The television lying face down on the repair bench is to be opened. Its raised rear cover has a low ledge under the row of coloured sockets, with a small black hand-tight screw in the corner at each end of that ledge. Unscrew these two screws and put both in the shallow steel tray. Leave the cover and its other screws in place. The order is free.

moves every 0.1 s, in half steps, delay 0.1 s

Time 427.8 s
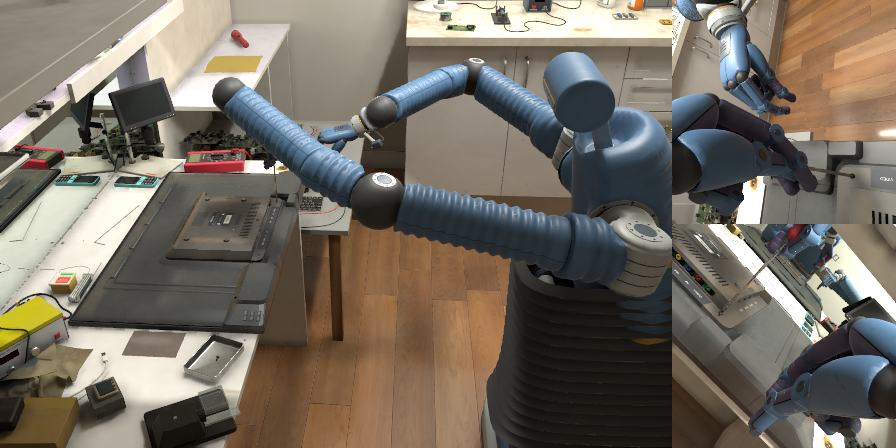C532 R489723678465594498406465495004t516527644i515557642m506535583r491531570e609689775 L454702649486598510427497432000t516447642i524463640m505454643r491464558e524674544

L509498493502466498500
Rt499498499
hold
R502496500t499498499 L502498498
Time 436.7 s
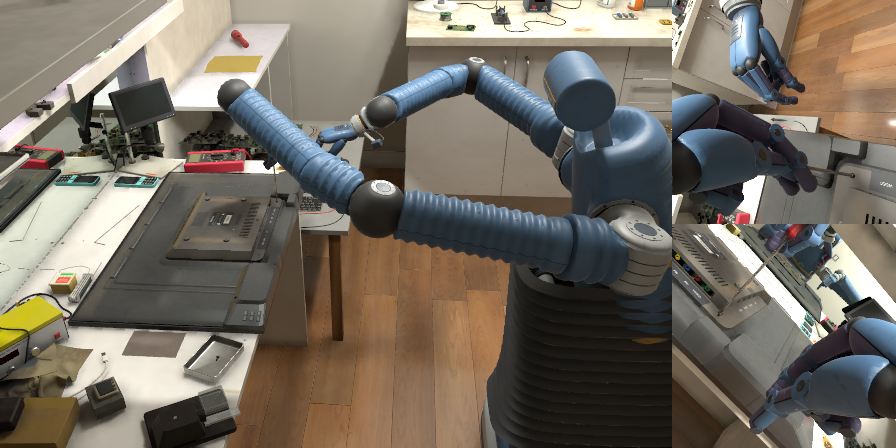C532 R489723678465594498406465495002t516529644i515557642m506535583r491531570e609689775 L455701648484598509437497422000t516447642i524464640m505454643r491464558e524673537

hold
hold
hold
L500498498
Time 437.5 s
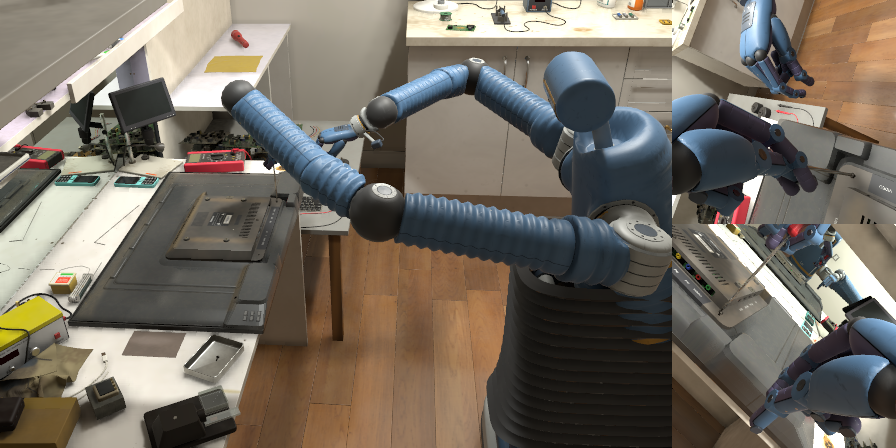C532 R489723679465594498406465495002t516529644i515557642m506535583r491531570e609689775 L455701648485598508442498419000t516447642i524464640m505454643r491464558e524674535

L507496495500490500500
L506496499500490500500
L504496501500490500500
L504496501500492500500
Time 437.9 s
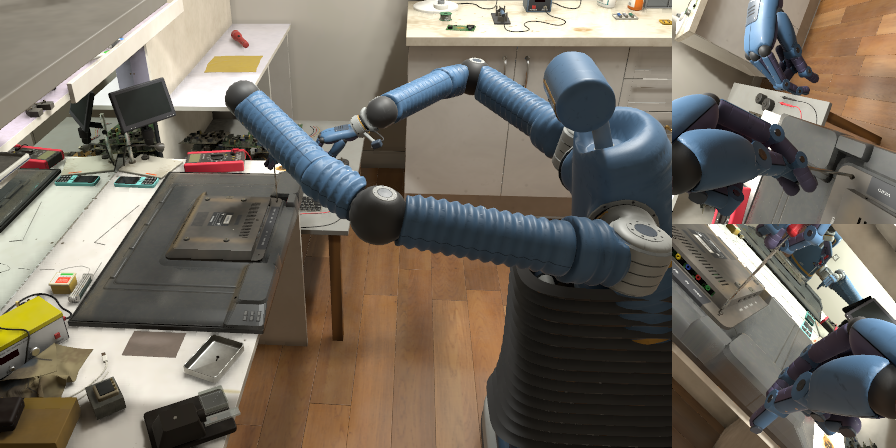C532 R489723678465594498406465495002t516529644i515557642m506535583r491531570e609689775 L455701648484599507448498415000t516447642i524464640m505454643r491464558e524673533

L502496498500492502500
L501496496500490502500
L501496494500490500500
L505498495500486500500
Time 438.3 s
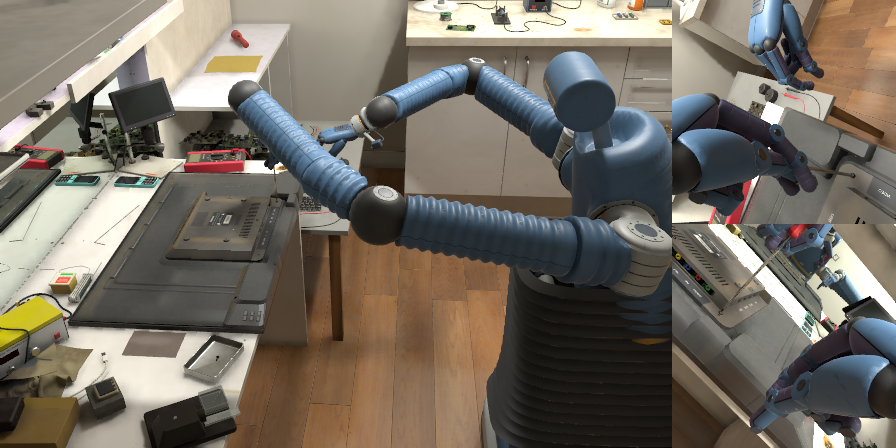C532 R489723678465594498406465495002t516529644i515557642m506535583r491531570e609689775 L455701647484598505454497411000t516447642i524464640m505454643r491464558e524673531

L507502495502484500500e500500488
L507502497
Rt499496500 L505502497500496500500
hold
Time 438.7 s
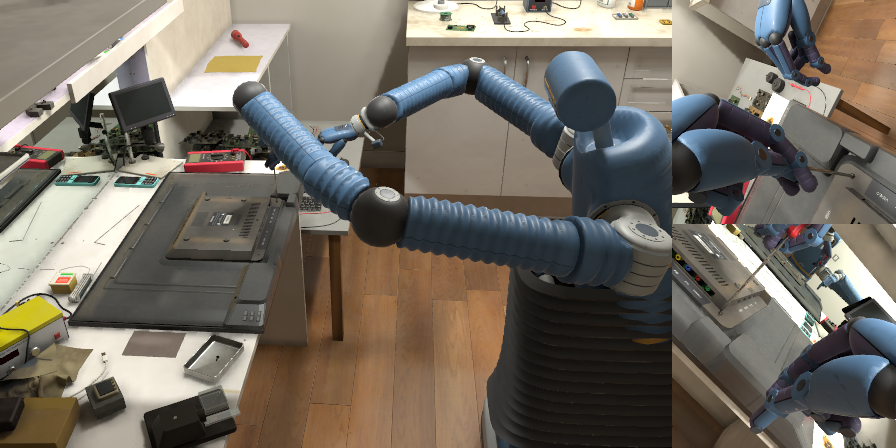C532 R489723678465594498406465495002t516529644i515557642m506535583r491531570e609689775 L456701647483598505461498408000t516447642i524464640m505454643r491464558e524671528

hold
L500500498
hold
L500498498
L502496498498500500500
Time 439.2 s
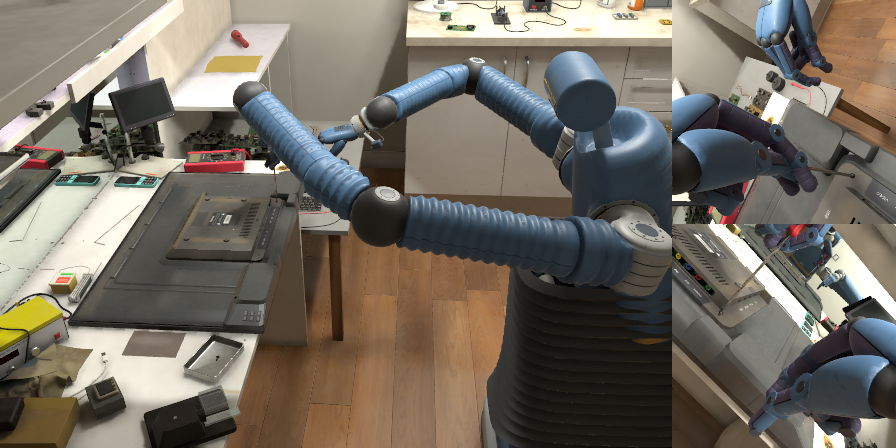C532 R489723678465594498406465495004t516527644i515557642m506535583r491531570e609689775 L456701647483598505461498408000t516447642i524464640m505454643r491464558e524671528

L502494498
L503490496
L503488496
L498488500500522500500
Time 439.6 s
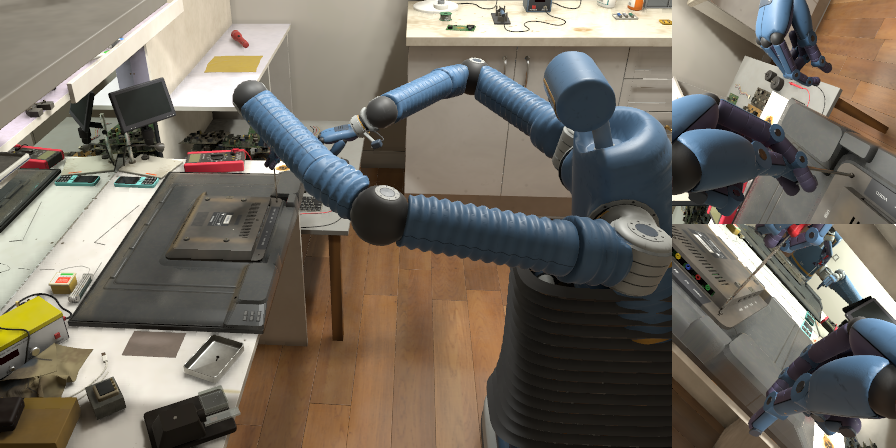C532 R489723679465594498406465495004t516527644i515557642m506535583r491531570e609689775 L456701647483599504461497408000t516447642i524464640m505454643r491464558e524671529

L491492505500560500500e495524590
L487498508500586500500e500524632
L488498510500590500500e511514656
L492494509498580500500e525502664
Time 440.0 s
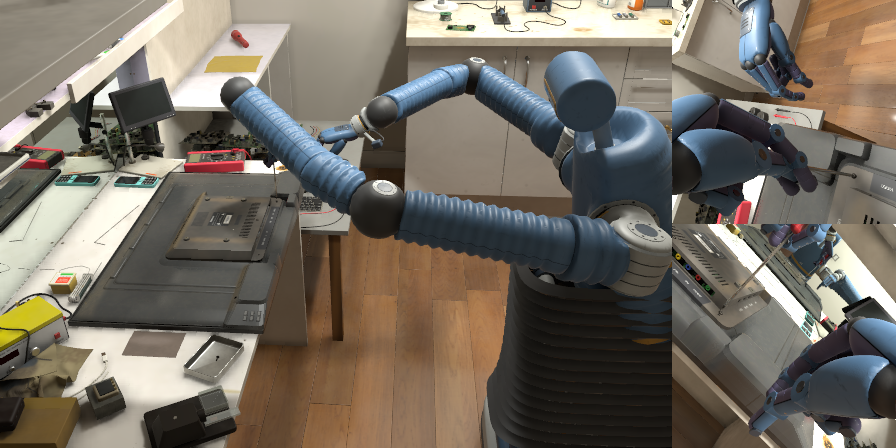C532 R489723679466594498406465495004t516527644i515557642m506535583r491531570e609689775 L453700649486598511426497433000t516447642i524464640m505454643r491464558e524673549

L497494506498550500500
L502492500
hold
R501496496 L503498494
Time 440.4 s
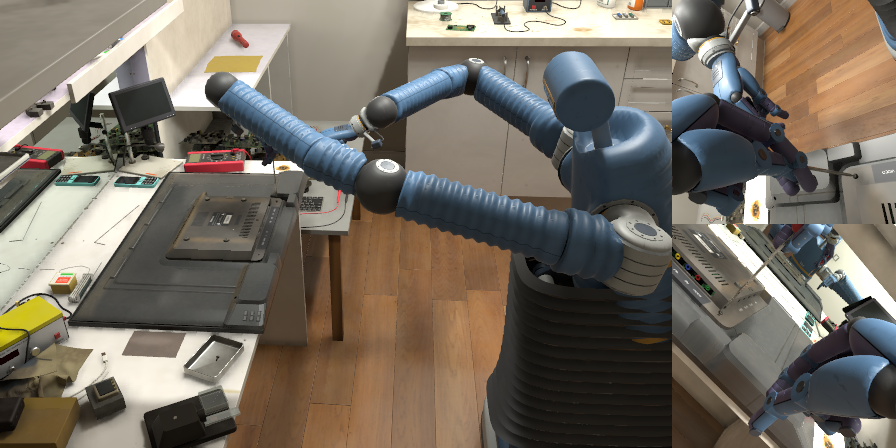C532 R489723678465594498406465495004t516527644i515557642m506535583r491531570e609689775 L453699650490599514409497458000t516447642i524464640m505454643r491464558e527673561

Rt499499499
R502498500
L504496499
hold
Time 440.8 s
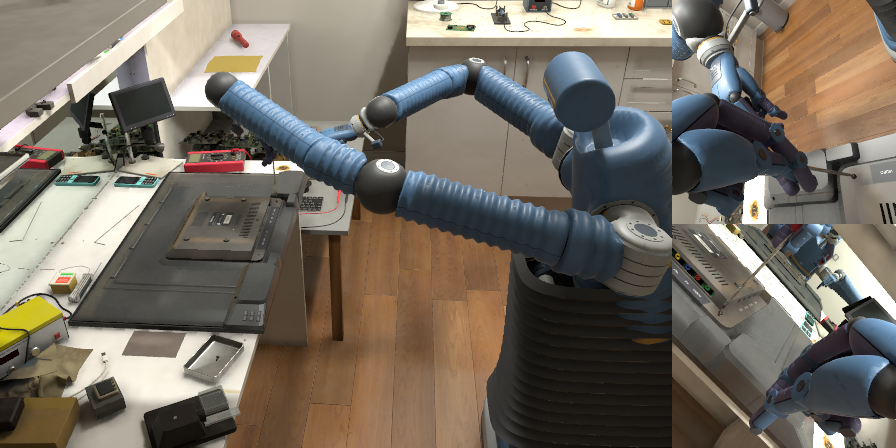C532 R489723679465594498406465495002t516529644i515557642m506535583r491531570e609689775 L452700650490599513409497458000t516447642i524464640m505454643r491464558e527673562

hold
L504496499
hold
L504494499
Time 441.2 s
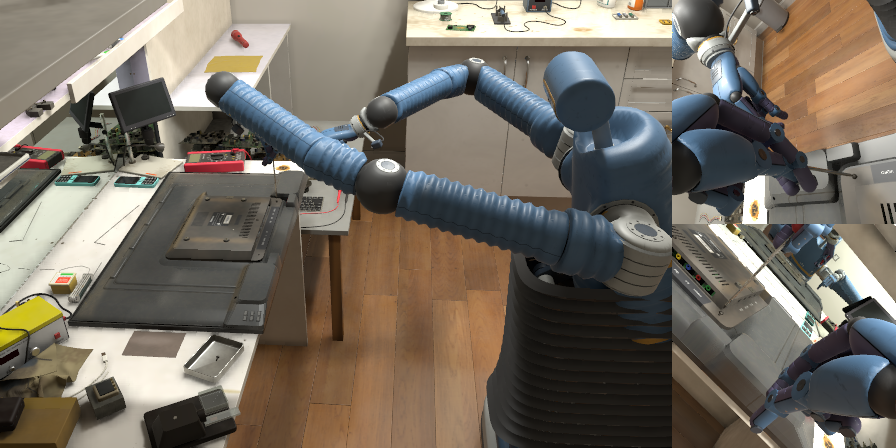C532 R489723678465594498406465495002t516530644i515557642m506535583r491531570e609689775 L453700650490599513410497458000t516447642i524464640m505454643r491464558e527673562

hold
L505496497502502500500
hold
Lt501478492
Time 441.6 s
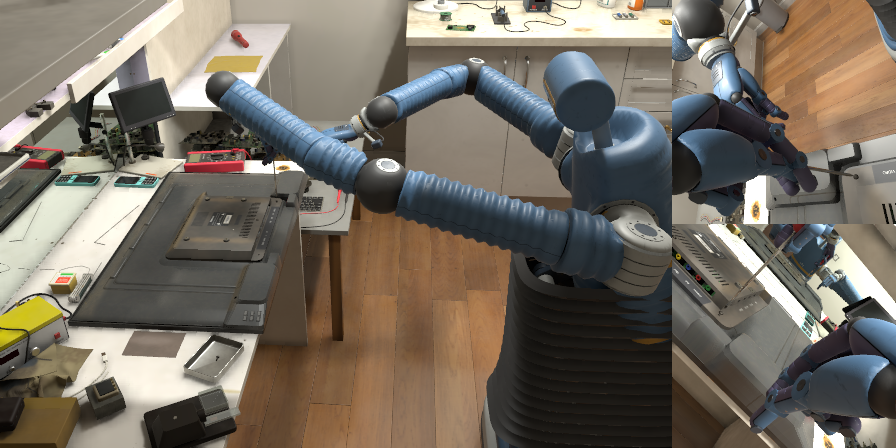C532 R489723678465594498406465495002t516530644i515557642m506535583r491531570e609689775 L453700650490599514409497458000t516447642i524464640m505454643r491464558e527673562

L502496498
hold
hold
hold
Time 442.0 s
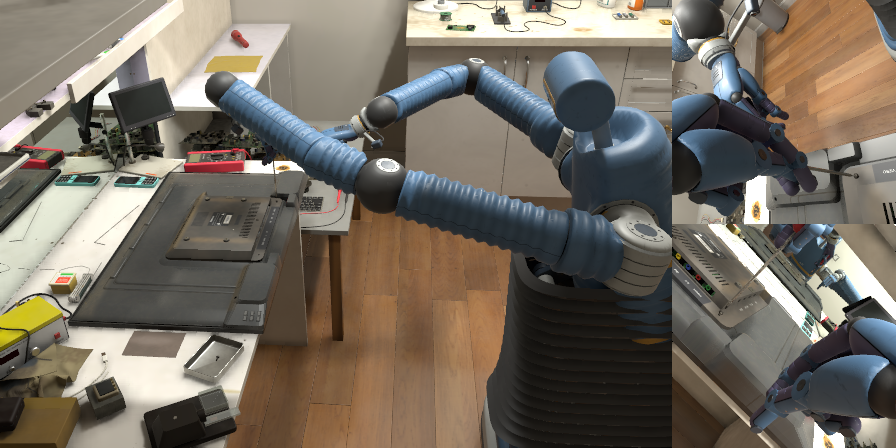C532 R489723678465594498406465495004t516527644i515557642m506535583r491531570e609689775 L452699650490599514409497458000t516447642i524464640m505454643r491464558e527673562

Rt499496500
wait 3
L505498497
L505502497
hold
L505502497
L505502497
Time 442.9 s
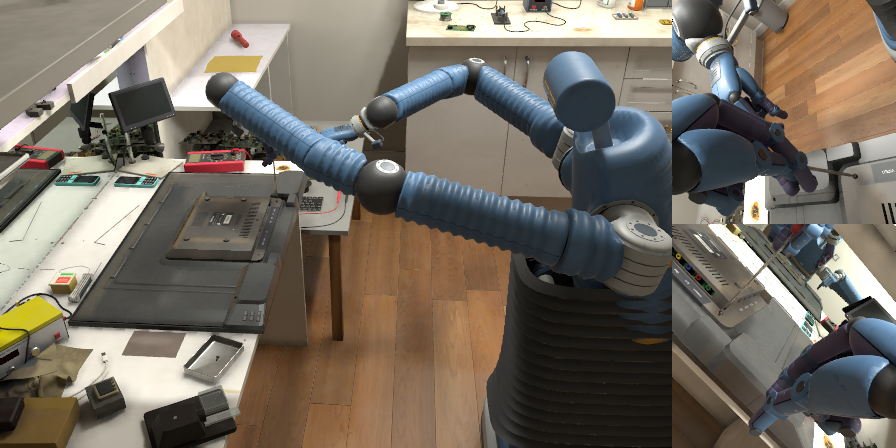C532 R489723678465594498406465495004t516527644i515557642m506535583r491531570e609689775 L453700650490599514409497458000t516447642i524464640m505454643r491464558e527673561

L503502496500498500500
L505500495500488500500
L507498493500476500500
L508498489502464500500
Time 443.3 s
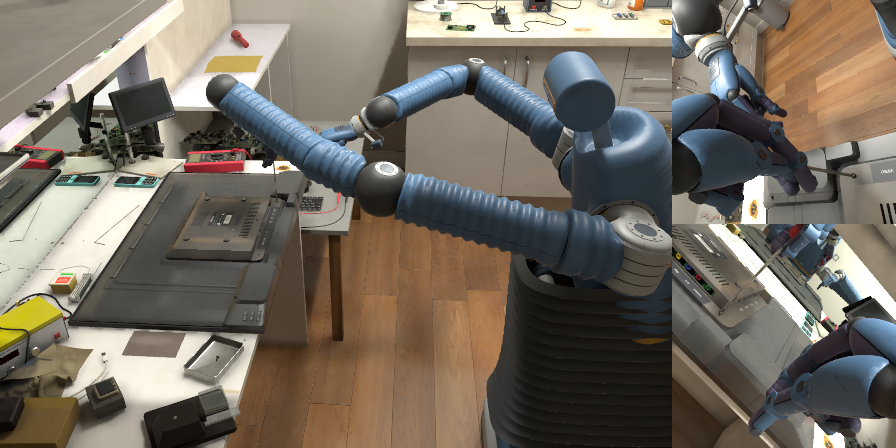C532 R489723678465594498406465495004t516527644i515557642m506535583r491531570e609689775 L453701650489599513412497453000t516447642i524464640m505454643r491464558e525674556

L510498489502456500500e489504433
L510498489502448500500
Rt499498499 L512498492500448498500
L509500493500466498500
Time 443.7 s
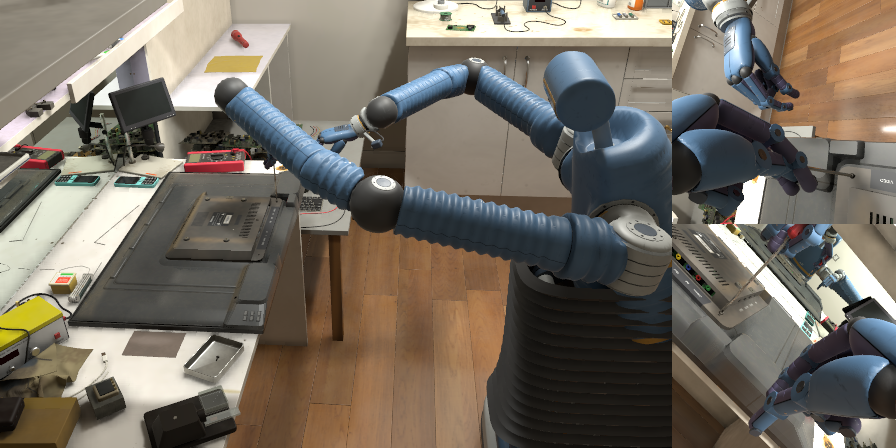C532 R489723678465594498406465495004t516527644i515557642m506535583r491531570e609689775 L454701649485598509431497427000t516447642i524464640m505454643r491464558e524674540

Rt499498499 L505498497502486500500
hold
hold
hold
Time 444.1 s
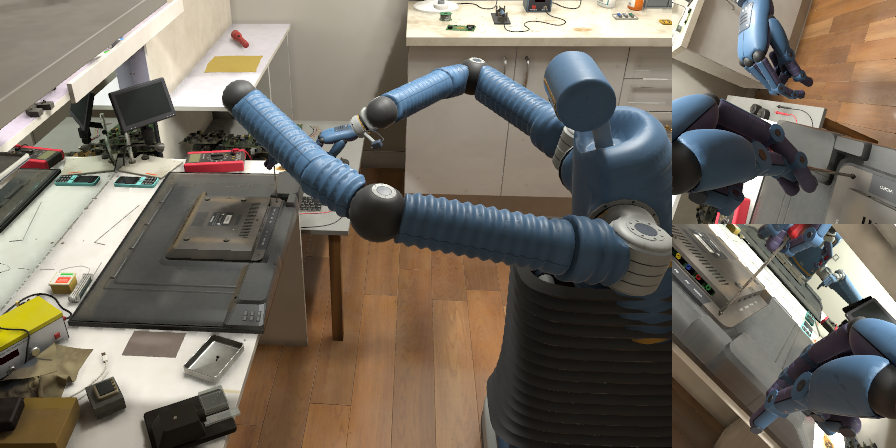C532 R489723678465594498406465495002t516529644i515557642m506535583r491531570e609689775 L455702648484598508440497420000t516447642i524464639m505454643r491464558e524674537

L509500493500458500500e500490464
L517500493500416498500e507470422
L522500489500400498500e515448421
L521500495500406500500e523432447
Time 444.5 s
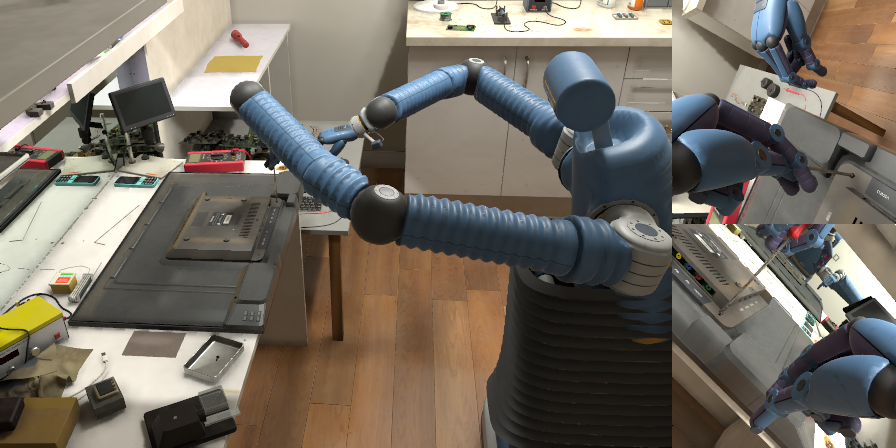C532 R489723678465594498406465495002t516529644i515557642m506535583r491531570e609689775 L457702647483599502473497404000t516447642i524464639m505454643r491464558e526667524

L520500499500410500500e529416474
L520500503502412500500e533410497
R500498498 L519500505500412500500e537406524
L517500507500414500500e540402549
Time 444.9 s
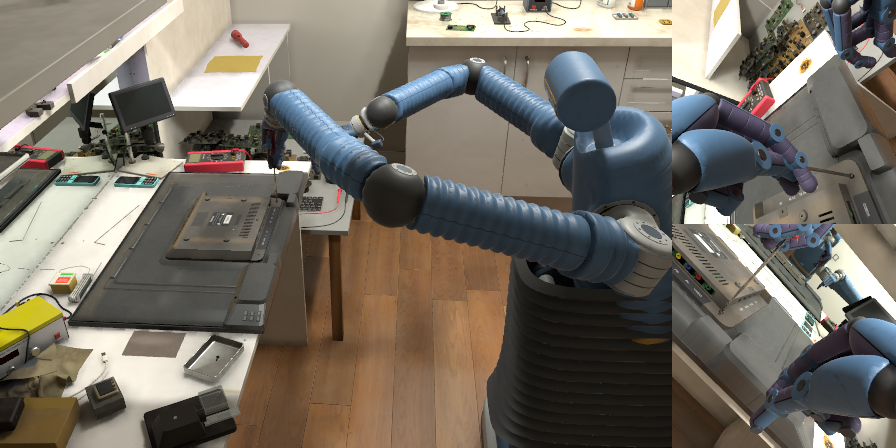C532 R489724678466594498406466495002t516529644i515557642m506535583r491531570e609689776 L460702647485599493535498406000t516447642i523464639m505454643r491464558e533647521

L515500509500414500500e542410566
L514500511500408500500e542420590
L512500516500398498500e531448608
L507500519498394498500e519480619
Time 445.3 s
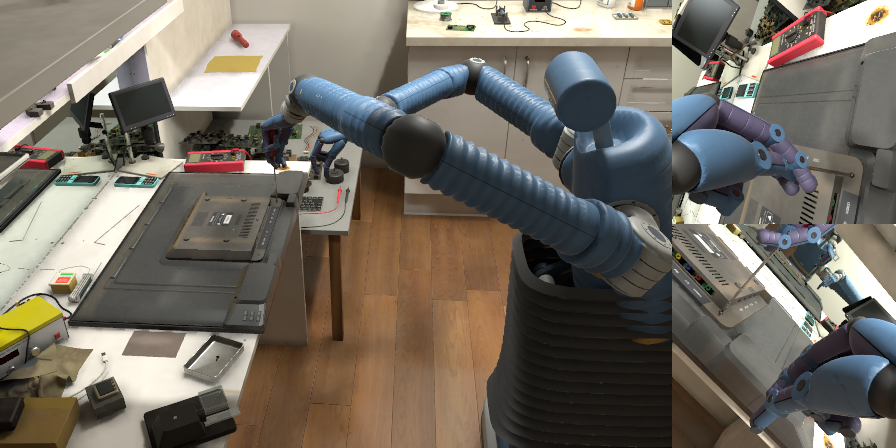C532 R489723678465594498406465495002t516529644i515557642m506535583r491531570e609689775 L463702649493599486584499446000t516447642i524464639m505454643r491464558e542630535

L503500519498392500500e511504628
R501496496 L501500520498392500500e490546622
L497498520498390500500e466594610
L491498517500390498500e452630608
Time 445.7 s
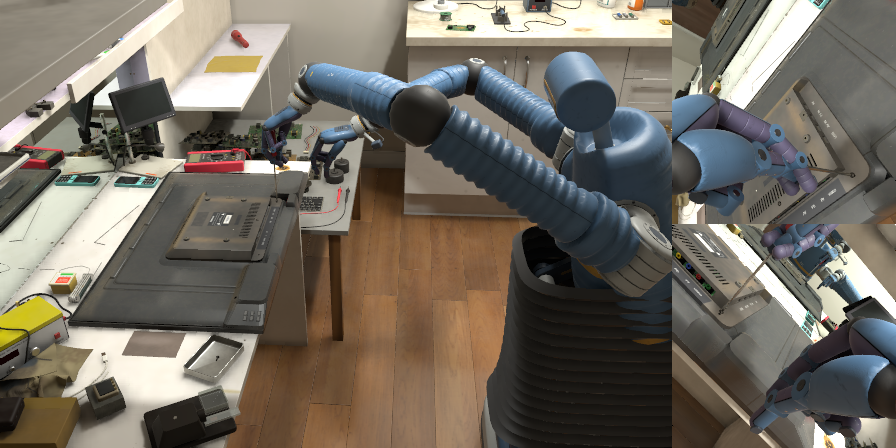C532 R489723678465594498406465495002t516529644i515557642m506535583r491531570e608689775 L464702654505599486598498519000t516447642i524464639m505454643r491464558e540636557

L490498512500392498500e460638617
L490500509498400500500e487616617
L491502507498416500500e516562622
L493502503498434500500e538518612
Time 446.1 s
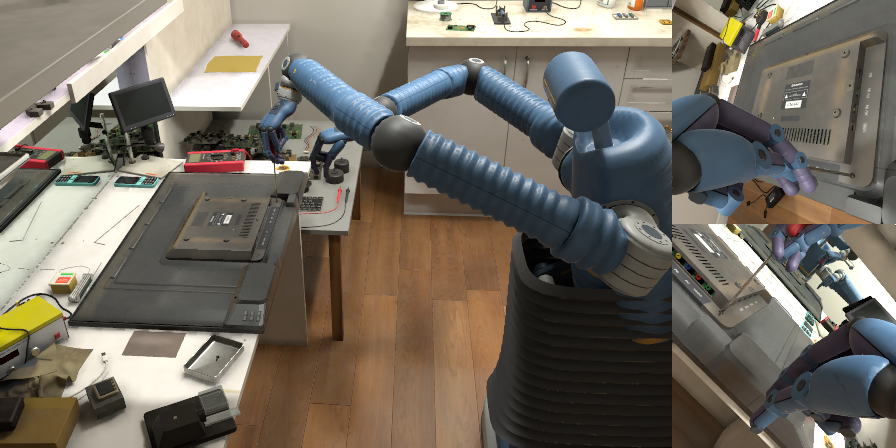C532 R489723678466594498406465495002t516529644i515557642m506535583r491531570e609689775 L461702657514599493561497579000t516447642i524464639m505454643r491464558e537655577

L498500500500462500500
hold
hold
hold
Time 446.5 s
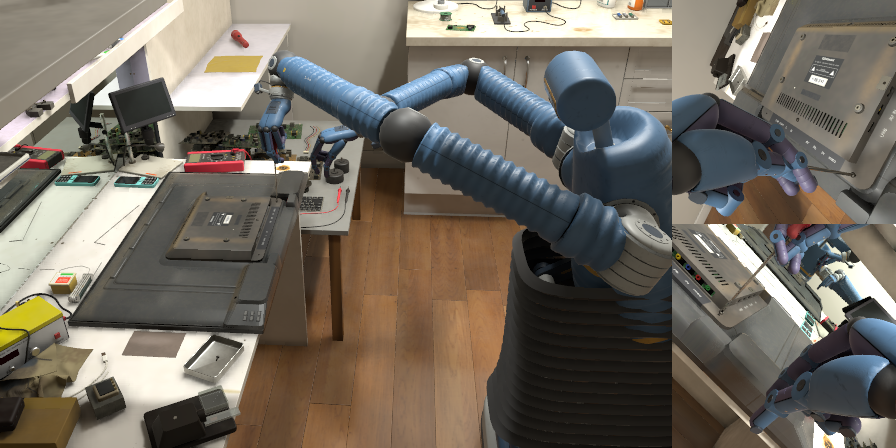C532 R489723678465594498406465495002t516529644i515557642m506535583r491531570e608689775 L460702658515599496541497591000t516447642i524464639m505454643r491464558e540654583

L502500500
Rt499496500 L502500502
L501498504
Rt499497500 L501498504
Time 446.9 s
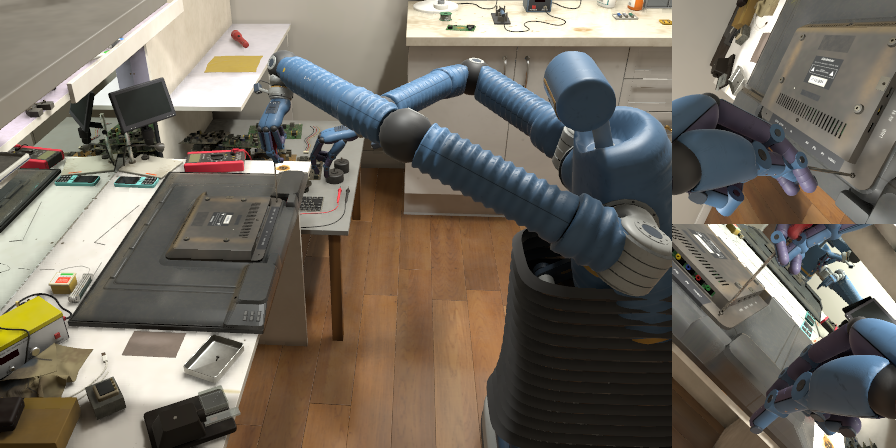C532 R489723678465594498406465495003t516528644i515557642m506535583r491531570e609689775 L460702658515599496541497591000t516447642i524464639m505454643r491464558e540655585

R502496498
L502496498
hold
hold
